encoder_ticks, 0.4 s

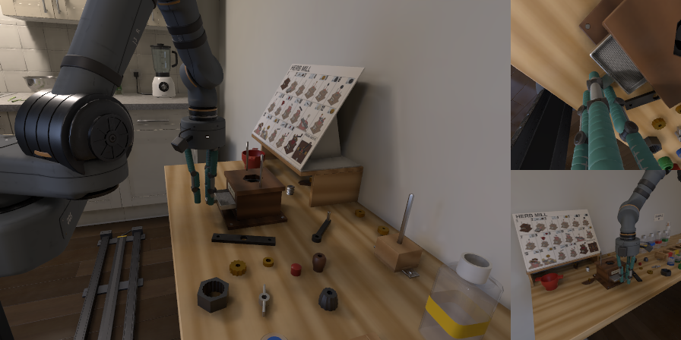R joints 24 -73 24 124 -10 37 -50, 400 164 55, 0 0 -100, 100 0 0, 24. Torso joints 725. Base. Camera 304 -489 381, 31 88 -36, 95 -31 4
2318,1217,2321,3462,1937,2467,1479,24,725,0,0,2048

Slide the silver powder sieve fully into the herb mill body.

2311,1266,2348,3408,1924,2497,1433,0,725,0,0,2048
